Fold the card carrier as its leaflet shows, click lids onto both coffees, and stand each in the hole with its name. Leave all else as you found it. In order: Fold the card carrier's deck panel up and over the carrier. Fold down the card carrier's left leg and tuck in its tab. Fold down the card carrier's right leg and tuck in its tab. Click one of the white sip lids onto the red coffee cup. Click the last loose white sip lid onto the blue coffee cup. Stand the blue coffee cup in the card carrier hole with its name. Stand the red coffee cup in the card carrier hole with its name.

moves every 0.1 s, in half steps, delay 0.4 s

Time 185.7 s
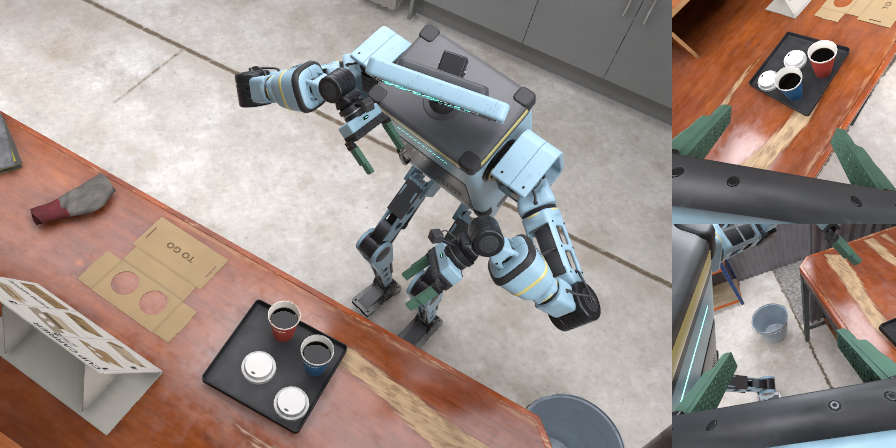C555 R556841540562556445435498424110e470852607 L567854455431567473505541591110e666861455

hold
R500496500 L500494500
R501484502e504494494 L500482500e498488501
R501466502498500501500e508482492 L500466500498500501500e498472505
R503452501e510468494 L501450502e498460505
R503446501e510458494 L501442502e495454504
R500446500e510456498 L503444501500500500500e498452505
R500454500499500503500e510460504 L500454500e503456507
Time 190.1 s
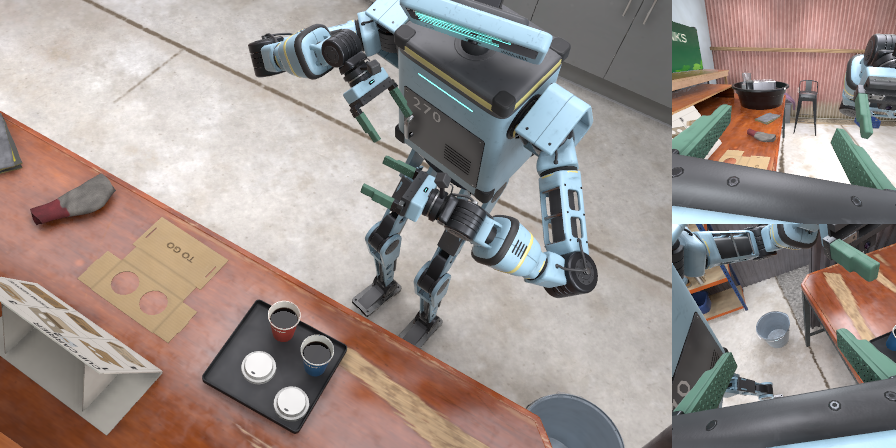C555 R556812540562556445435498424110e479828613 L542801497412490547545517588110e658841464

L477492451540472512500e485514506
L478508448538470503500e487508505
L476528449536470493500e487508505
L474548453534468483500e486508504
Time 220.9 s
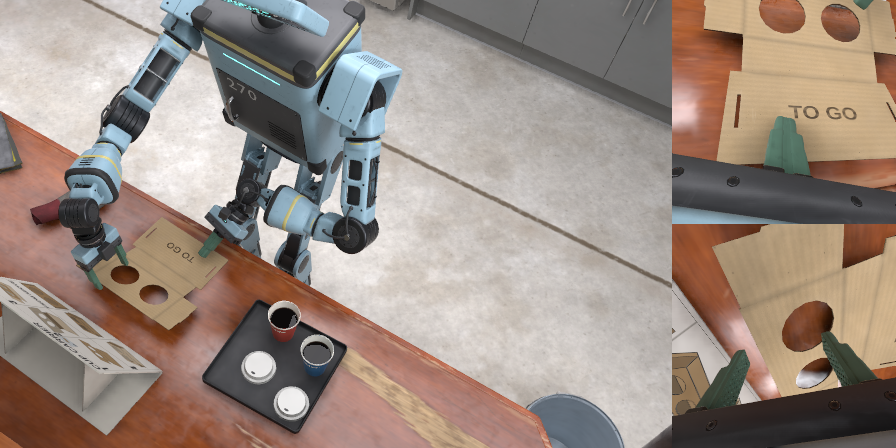C555 R390907488523596484555500583080e390852572 L443921515443559443430499571000e541877511

R514482522
R515466524
R517462528
R522458530e477510528
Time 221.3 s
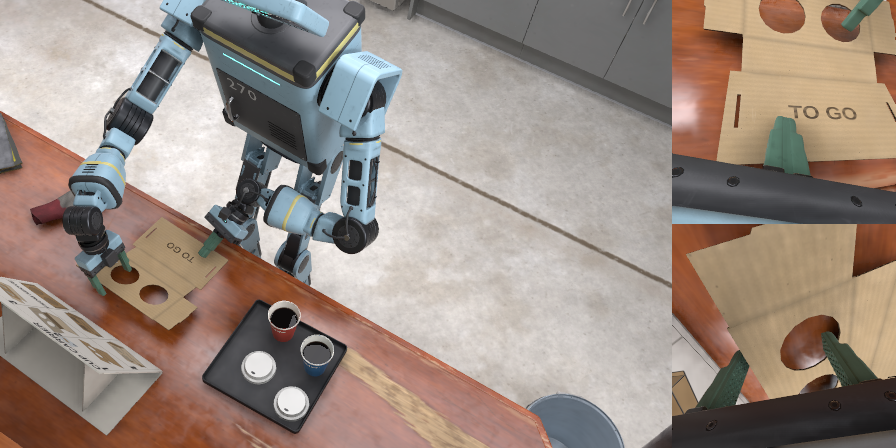C555 R391915488523596485555500583080e392855572 L443921515443559444430499571000e541877511

R524456533501500497483
R525456537
R529458540500498500463
R530458543497500503500
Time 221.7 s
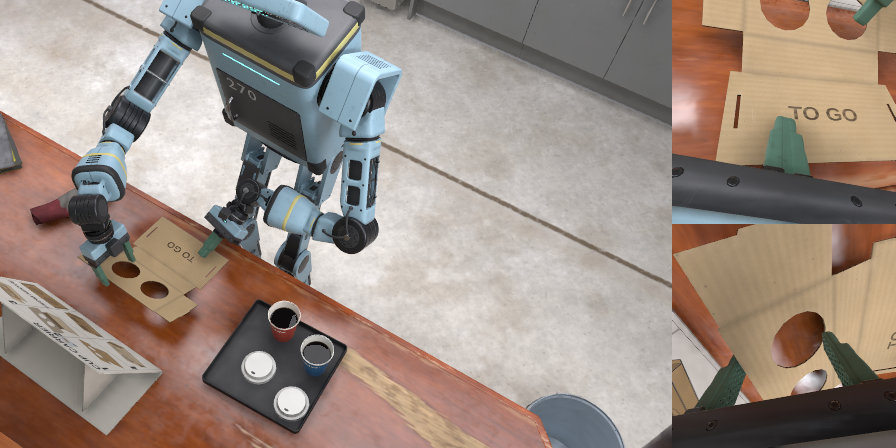C555 R393908493522596484555501583081e389858578 L442921515442559444430499571000e541877511

R531462545494500505461 L506520499
R532470547490500507500
R531480545490498507477
R518492525
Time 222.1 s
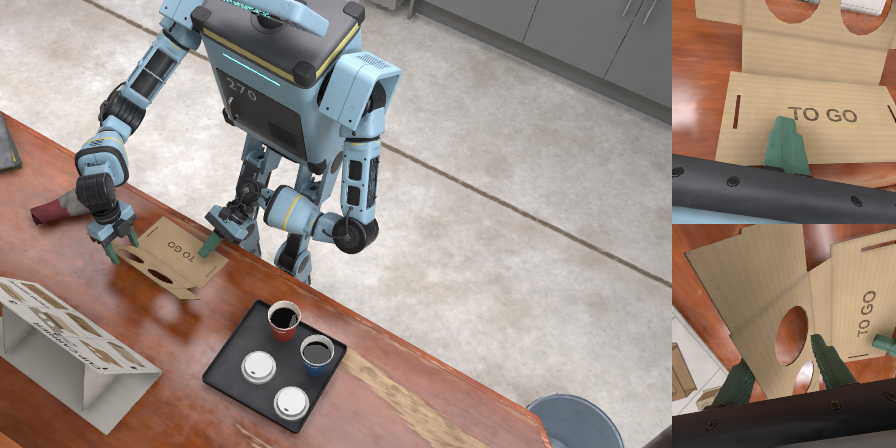C555 R398898500522596482555503583051e384861584 L443921515442559443430499571000e541877511

R497492499496500502500
hold
R493494494495500502500
R500496504484500509500
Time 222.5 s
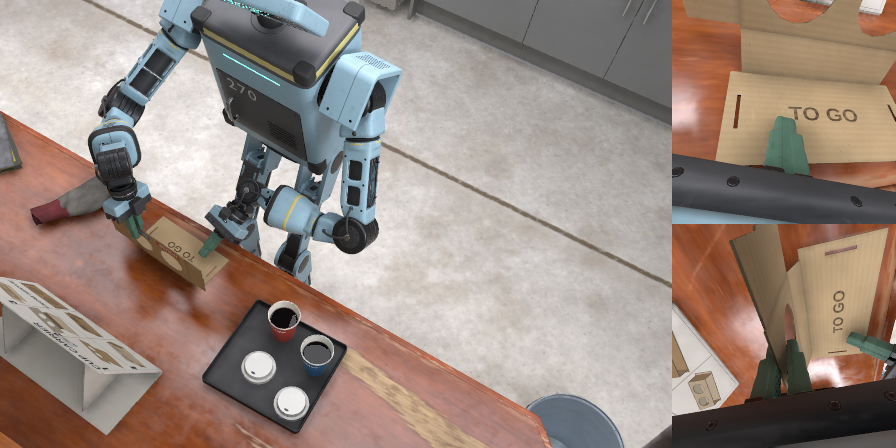C555 R406891511517596477555511583004e382866593 L443921515443559444430499571000e541877511

R507498516471500517500
R510500522466500522500
R511502524466500522500
R510504522466500522500
